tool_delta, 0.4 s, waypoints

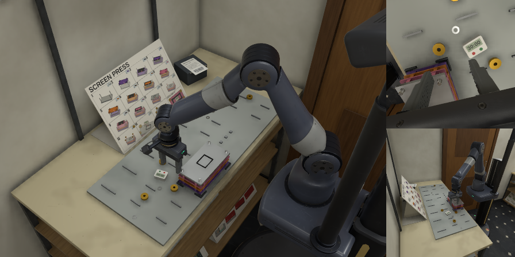R -82 1034 855, 0 100 0, -80 0 60, 57. Base. Camera 1153, 0 71 71, 100 1 0

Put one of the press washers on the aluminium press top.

R541525552500500500467 B500500500
